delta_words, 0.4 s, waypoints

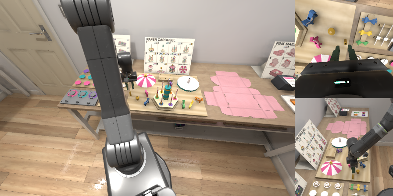R -123 579 578, 1 100 0, -99 1 -13, 27. Camera 685, 0 77 64, 100 0 0

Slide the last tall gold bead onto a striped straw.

R left 6 down 13 tipaway 0
